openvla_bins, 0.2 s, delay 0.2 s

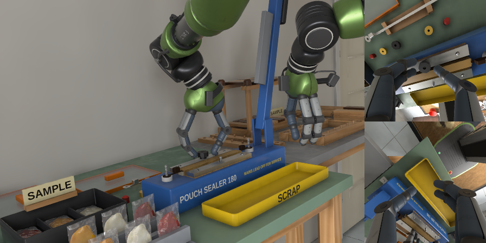R 260 30 824, 9 98 17, 20 15 -97, 35, tips 0 -27 146, 12 25 146, -12 25 146. L 48 62 847, 0 99 15, 97 -3 23, 34, tips 0 26 145, 12 -25 146, -12 -25 146. Base. Camera 292, -9 -98 -17

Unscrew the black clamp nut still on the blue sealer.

128 128 128 128 128 128 70 128 128 128 128 128 128 128 128 128 128 128 128 128 128 128 55 128 125 129 128 132 128 128 132 128 128 128 128
